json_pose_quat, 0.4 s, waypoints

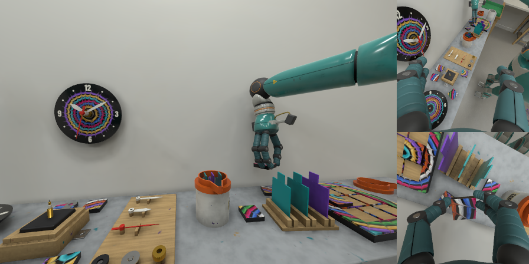R 555 -291 124, -20 -4 -98, -42 91 5, 42, tips 0 -30 145, 12 27 146, -12 31 147. L 423 316 349, 27 -77 -58, -92 -38 8, 126, tips 0 75 145, 12 -74 147, -12 -74 147. Base. Camera 198 -13 237, 99 -15 -5, -15 -99 0
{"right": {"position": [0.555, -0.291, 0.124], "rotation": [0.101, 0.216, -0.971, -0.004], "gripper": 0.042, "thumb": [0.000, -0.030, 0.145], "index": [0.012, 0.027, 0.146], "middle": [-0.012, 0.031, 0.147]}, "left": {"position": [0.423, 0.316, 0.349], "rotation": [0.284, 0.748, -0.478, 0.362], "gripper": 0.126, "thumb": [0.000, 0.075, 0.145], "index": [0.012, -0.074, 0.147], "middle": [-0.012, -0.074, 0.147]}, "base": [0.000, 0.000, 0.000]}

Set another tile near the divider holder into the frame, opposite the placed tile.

{"right": {"position": [0.546, -0.350, 0.145], "rotation": [0.100, 0.463, -0.880, 0.026], "gripper": 0.028, "thumb": [0.000, -0.026, 0.145], "index": [0.012, 0.027, 0.147], "middle": [-0.012, 0.025, 0.146]}, "left": {"position": [0.422, 0.316, 0.349], "rotation": [0.283, 0.749, -0.477, 0.363]}}
